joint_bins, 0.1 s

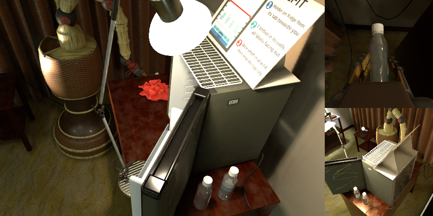R joints 5 18 92 65 -19 -31 3, 528 8 549, 57 12 -82, 21 -98 0, 54. Torso joints 158. Base. Camera 277 -1573 1780, 17 70 -69, 98 -19 5

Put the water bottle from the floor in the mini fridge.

127 117 132 136 143 121 125 87 128 128 128 128
